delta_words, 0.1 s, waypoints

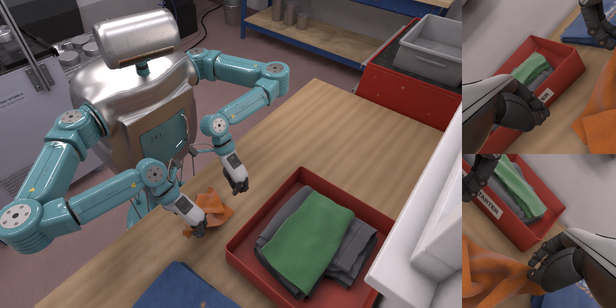R -102 751 401, 0 100 1, 82 1 -58, 1, tips 19 41 122, 25 57 125, 4 56 124. L 15 751 535, 0 100 -1, -70 0 72, 0, tips 14 -52 121, 22 -53 126, 4 -50 124. Base. Camera 867, 0 74 68, 100 0 0

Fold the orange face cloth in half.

R right 14 up 34 near 3 tipnear 2 tipright 2 close 1t500523489i495482492m501493497 L right 14 up 34 near 3 tipnear 1 tipright 1t500507502i500503499m500498501 B500500500
